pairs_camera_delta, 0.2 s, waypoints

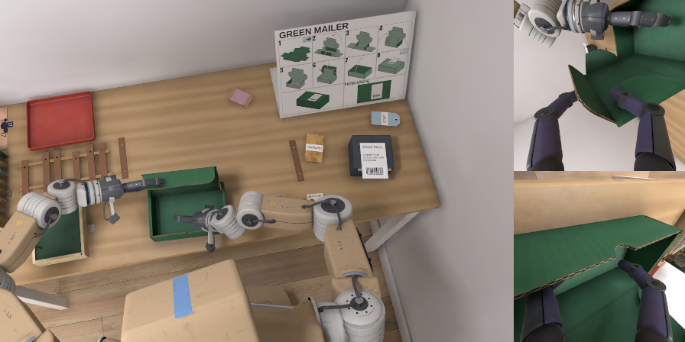R -196 139 1443, -55 4 83, -83 -5 -55, 56, tips 0 -36 145, 0 37 147. L -265 32 1300, 90 -14 41, -39 14 91, 38, tips 0 24 144, 0 -31 145. Base. Camera 1438, 0 -35 -94

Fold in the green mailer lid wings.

R: position x=+4 y=+5 z=+7 rotation rx=-0.6 ry=+0.2 rz=+0.0 grip=+18 thumb thumb_x=+0 thumb_y=-18 thumb_z=+1 index index_x=+0 index_y=+0 index_z=+0 | L: position x=-33 y=+6 z=-23 rotation rx=-2.7 ry=+0.6 rz=-1.9 grip=-6 thumb thumb_x=+0 thumb_y=-3 thumb_z=+1 index index_x=+0 index_y=+2 index_z=+1 | base forward=+0 left=+0 turn_left=+0.0
